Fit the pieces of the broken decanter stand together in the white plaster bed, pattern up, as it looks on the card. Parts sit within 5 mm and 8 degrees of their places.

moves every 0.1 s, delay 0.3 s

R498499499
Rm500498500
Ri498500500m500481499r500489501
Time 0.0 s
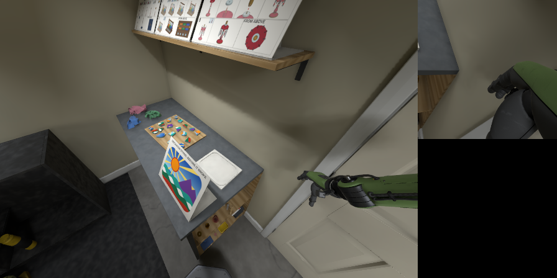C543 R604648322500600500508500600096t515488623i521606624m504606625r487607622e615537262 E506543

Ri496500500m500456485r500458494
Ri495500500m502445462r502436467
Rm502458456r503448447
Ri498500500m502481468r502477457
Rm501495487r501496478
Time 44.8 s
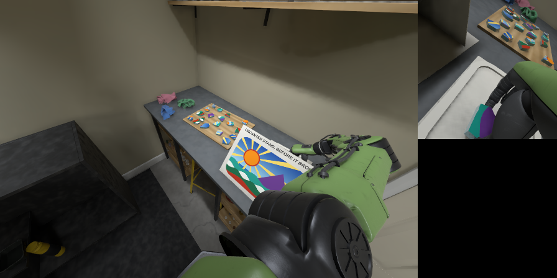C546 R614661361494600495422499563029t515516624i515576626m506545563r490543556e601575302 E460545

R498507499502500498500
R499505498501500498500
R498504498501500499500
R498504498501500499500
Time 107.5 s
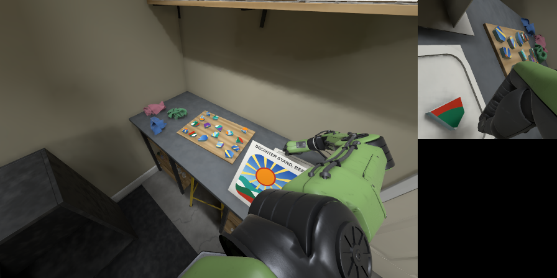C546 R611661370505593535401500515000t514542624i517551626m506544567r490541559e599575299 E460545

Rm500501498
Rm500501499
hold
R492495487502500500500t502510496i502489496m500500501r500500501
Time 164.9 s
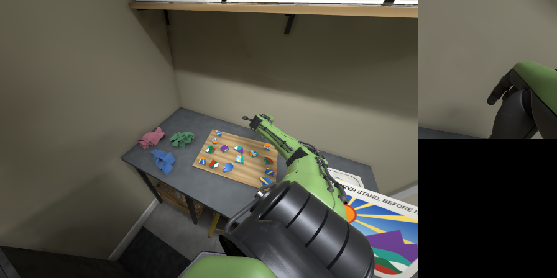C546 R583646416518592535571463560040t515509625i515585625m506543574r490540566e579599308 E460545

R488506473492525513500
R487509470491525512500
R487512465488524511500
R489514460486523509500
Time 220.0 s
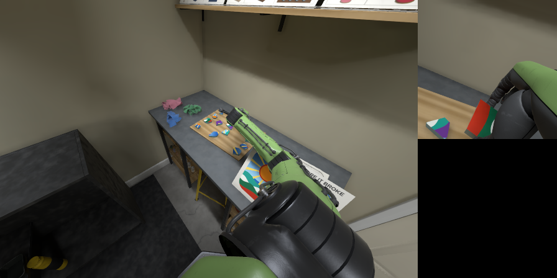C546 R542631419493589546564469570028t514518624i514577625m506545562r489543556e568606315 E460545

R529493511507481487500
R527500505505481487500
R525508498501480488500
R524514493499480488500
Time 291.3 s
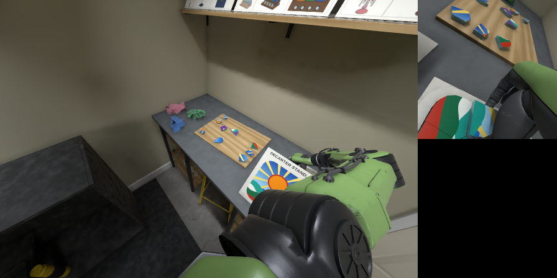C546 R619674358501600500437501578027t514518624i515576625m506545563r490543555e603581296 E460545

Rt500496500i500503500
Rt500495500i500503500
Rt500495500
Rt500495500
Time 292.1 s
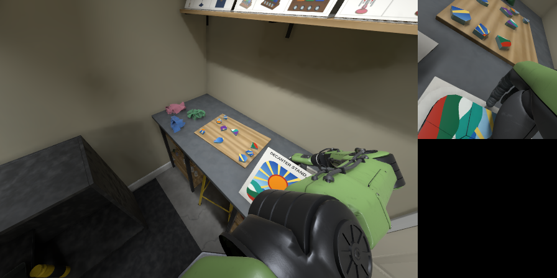C546 R619674358501600500437501578035t514512624i515581625m506545563r490543555e603581296 E460545

R500494500498499502500m500499502r500499502
R500489500497499503500t501500500m500499505r500499505
R500485500497499504500t501501500i500501500m500498507r500499506
R499490499m500499507r500499505
R499496499m500500506r500499505
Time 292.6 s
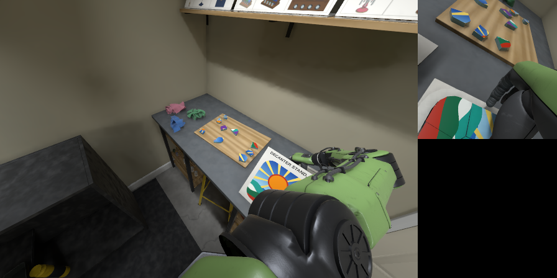C546 R619673358499600499437500578037t514511624i515581625m506545563r490542556e603580296 E460545

Rr500499504
Rm500500503r500499503
R500499501t501502501i501499500r500500502
R502495511502502498500t500501501i500499500m500500501
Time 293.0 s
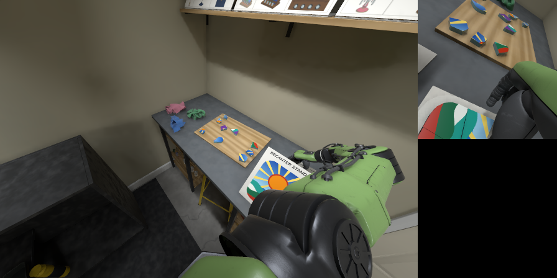C546 R619669358495600496436500577036t514512624i515582625m506543571r490541563e603579298 E460545

R505490523505505496500t500501500
R506486538509509495500
R506482549513512495500
R504479556516514496500
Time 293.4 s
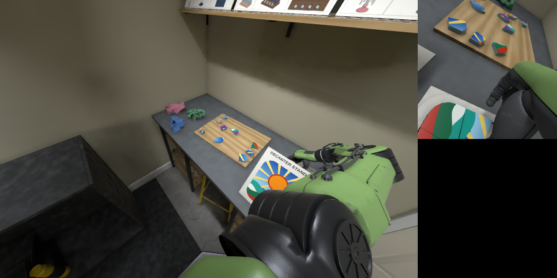C546 R619668360496600497437500578034t515513625i515581625m506543574r490540566e603579298 E460545

R502477558518516497500
R500476559519518498500
R498475558519520499500
R496475555519522501500
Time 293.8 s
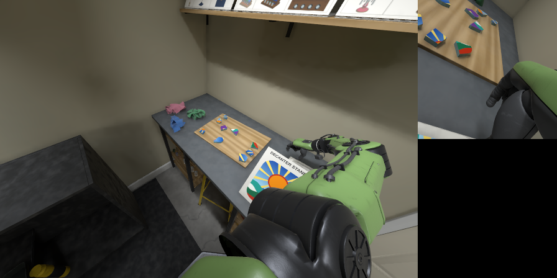C546 R622661379503599513449490586034t515513624i515581625m506543574r490540566e600579302 E460545

R494475552519523503500
R492476547517524505500
R490478541515525506500
R488480535513525508500
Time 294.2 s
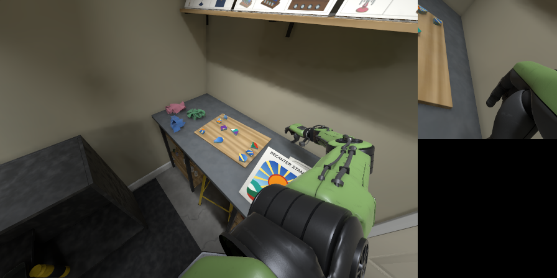C546 R621650403510593536474468591034t515513624i515581625m506543574r490540566e596581307 E460545

R485483531511525510500
R480487526509526512500
R477491522506526513500
R472495517502525514500
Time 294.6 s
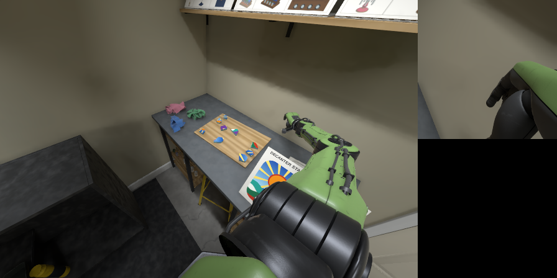C546 R618641421516585550509449585034t515513624i515581625m506543574r490540566e591586311 E460545

R468500511499523514500
R462505503495522515500
R458512496492521516500
R455521488488520515500
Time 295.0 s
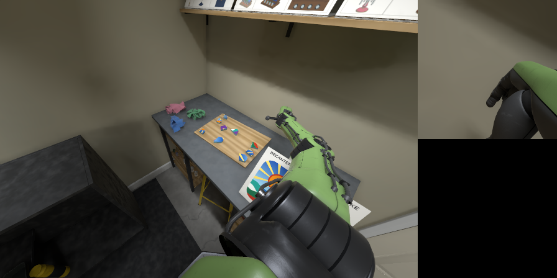C546 R609637430519585550548448571034t515513624i515581625m506543574r490540566e580592317 E460545

R454529480485518514500
R457536473483516511500
R464540467483514509500
R475540466484512506500
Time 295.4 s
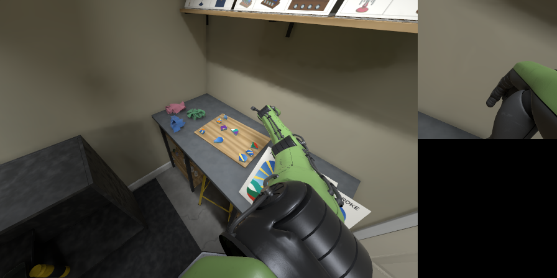C546 R593642429513593535576468556034t515513624i515581625m506543574r490540566e567596323 E460545

R483537468486509503500
R490530473489506501500
R494522479492504501500
R498512488495503500500
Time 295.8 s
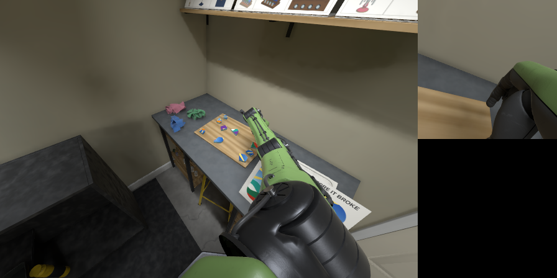C546 R578657416505599511589491544034t515513624i515581625m506543574r490540566e557602325 E460545

hold
R499501499500500500500
hold
hold
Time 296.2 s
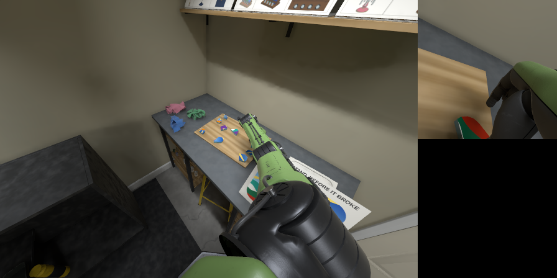C546 R575667407504600498592497538034t515513624i515581625m506543574r490540566e554604324 E460545

B506500500
B515500500
B527500500
B538500499
B548500498
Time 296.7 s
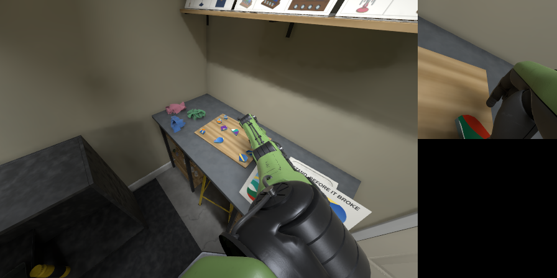C545 R575667407504600498592497538034t515513624i515581625m506543574r490540566e554605324 E460545

B557500498
B563500499
B568500499
B570500499
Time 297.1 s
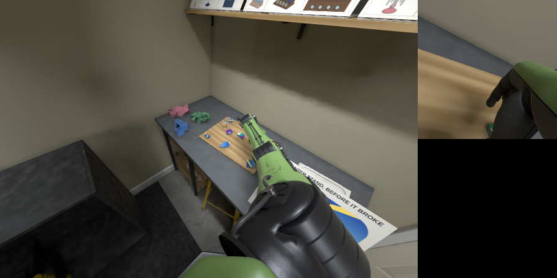C546 R575667407504600498592497538034t515513624i515581625m506543574r490540566e556605322 E460545

B571500500
B570500500
B567500500
B561500500
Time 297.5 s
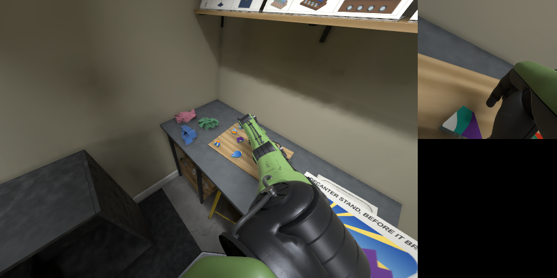C546 R575667406504600498592497538034t515513624i515581625m506543574r490540566e557604321 E460545

B554500500
B545500500
B536500500
R500499498 B524500500
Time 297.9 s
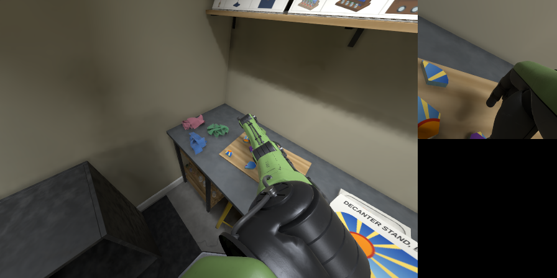C546 R576667406505600498592497538034t515513624i515581625m506543574r490540566e557604321 E460545

B513500500
hold
hold
hold
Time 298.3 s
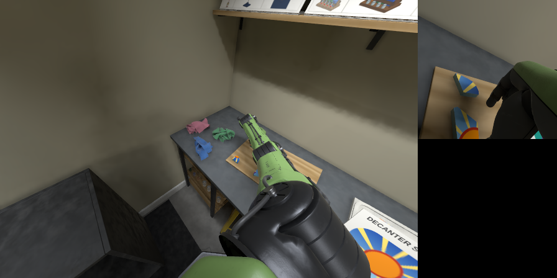C546 R576667406505600498592496538034t515513624i515581625m506543574r490540566e555604323 E460545

hold
hold
hold
hold
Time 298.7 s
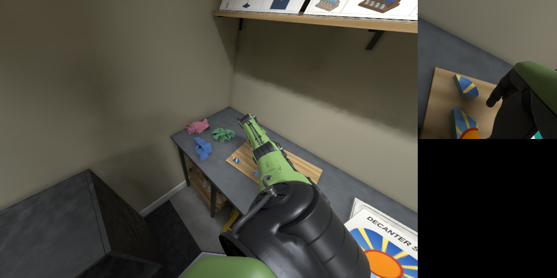C546 R575666407505600498592497538034t515513624i515581625m506543574r490540566e554605324 E460545

R499501499
R498506501500499502500
R497512502499499503500
R497514502500499503500
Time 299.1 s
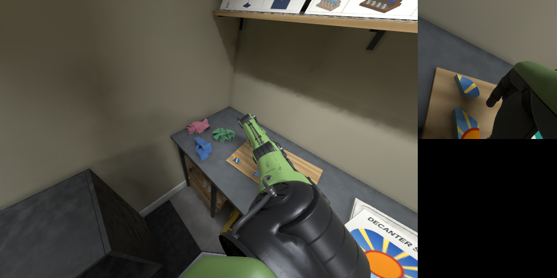C546 R575667406504600498592497538034t515513624i515581625m506543574r490540566e554605324 E460545

R498512501502499502500
R499510500502499501500
R499510499502499501500
R499510500502499501500
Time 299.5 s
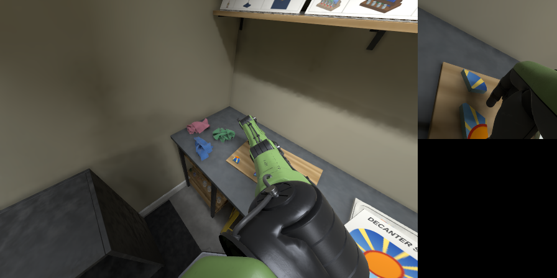C546 R574671407501600498592500539034t515513624i515581625m506543574r490540566e552604325 E460545

R499510499502499501500
R499507499
R500505499501500500500
R500503499501500500500
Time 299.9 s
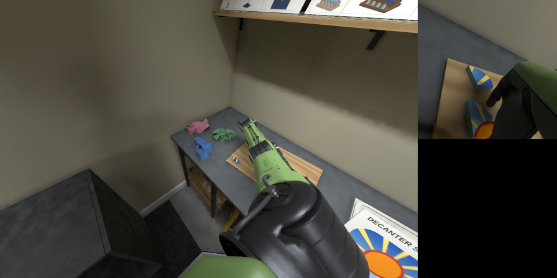C546 R574675407499600500591500540034t515513624i515581625m506543574r490540566e551604325 E460545

hold
R499500500
hold
Rt500504500i500496500
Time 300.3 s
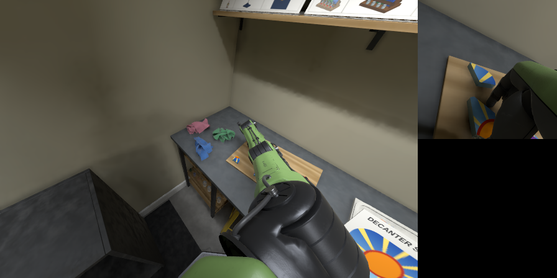C546 R574677407499600502591500541034t515513624i515581625m506543574r490540566e551605325 E460545

Rt500512500i500488500
Ri500488500
Rt501504500i501496500m500500499r500500499
Rt501506499i501494499m500500497r500500497
Rt501510498i501490498
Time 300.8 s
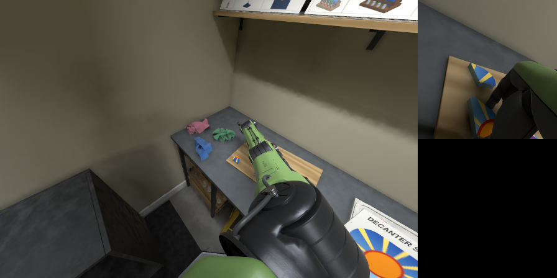C546 R574677407499600502591500541024t515519624i515574626m506543574r490540566e551605325 E460545

Rm500500497r500500497
R499497499t500512498i501488498m500500497r500500497
R499493499499500499500m500500497
R499487500498500498500m500500497r500500497
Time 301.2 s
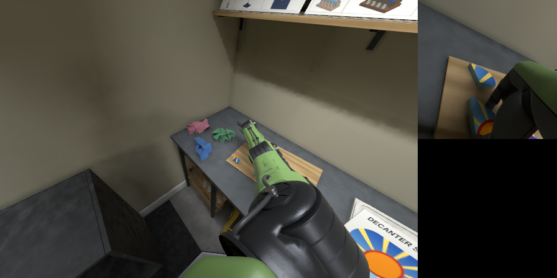C546 R574677407499600502591500541022t515521624i515573626m506543572r490540563e551605325 E460545

R499483500498501498500t501512498m500500497r500500497
R499487500
R499495499499500499500m500500497r500501497
hold
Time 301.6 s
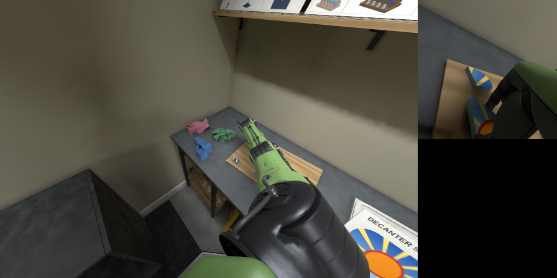C546 R574673407501600500591499541022t514521624i515573626m506543568r490541560e551605325 E460545

hold
Rm500501498r500501499
hold
R499497500
R499491500e499489502
R500482500e499481502
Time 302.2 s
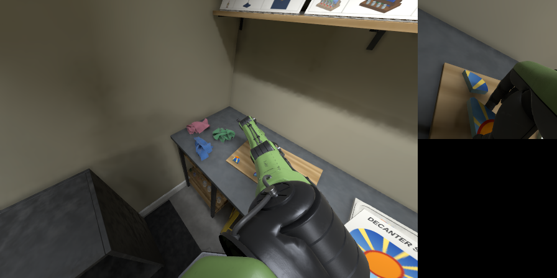C546 R574671407502600499591499540022t515521624i515573626m506544564r490542556e552604325 E460545

R500477499e500476501
R500478498e500477501
R499484498e499480501
R499492499
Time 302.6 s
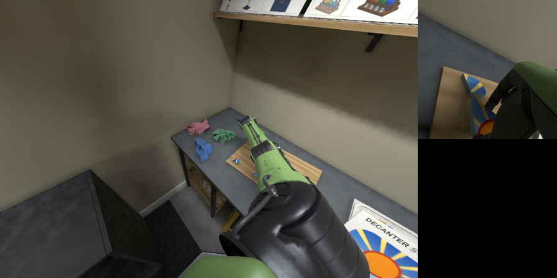C546 R574670408502600499591499540022t515521624i515573626m506545563r490542556e552604325 E460545

hold
hold
hold
hold
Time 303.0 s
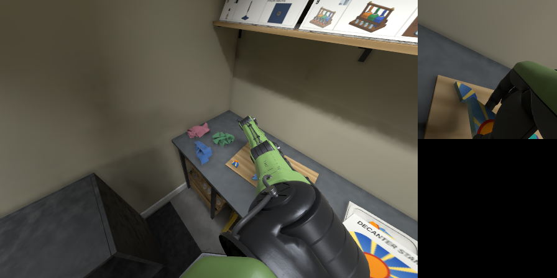C546 R574671407502600499591499540022t515521624i515573626m506545563r490542556e552604325 E460545

hold
B494500500
B485500500
B473500501
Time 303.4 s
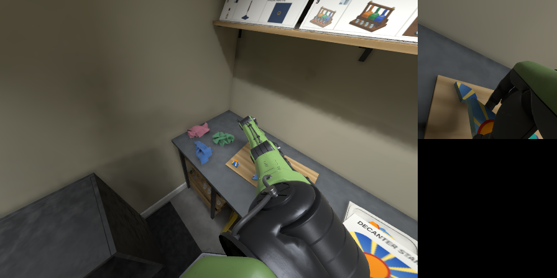C546 R574671407502600499591499540022t515521624i515573626m506545563r490542556e552604325 E460545

B462500502
B451500502
B444500502
B437500502
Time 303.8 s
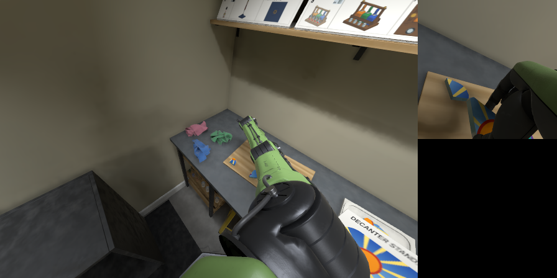C546 R574671407502600498592499540022t515521624i515573626m506545563r490542556e552604325 E460545

B433500502
B429500501
R500500499 B429500501
B430500501
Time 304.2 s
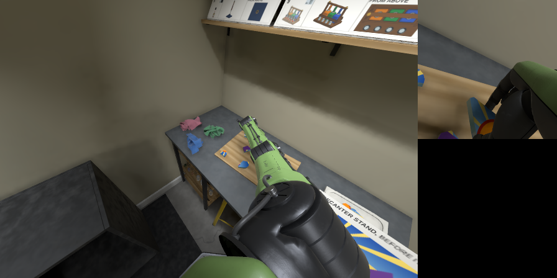C546 R574671407502600499591499540022t515521624i515573626m506545563r490542556e550604327 E460545

B434500501
B439500500
B447500500
B455500500
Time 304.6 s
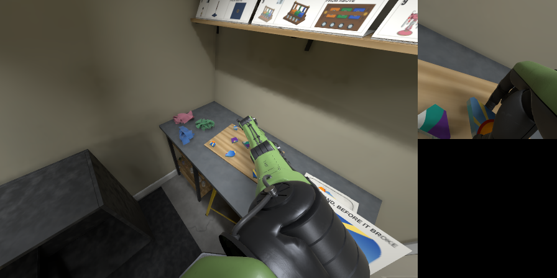C546 R574670408502600499591499540022t515521624i515573626m506545563r490542556e549604328 E460545

B466500500
B477500500
B488500500
hold
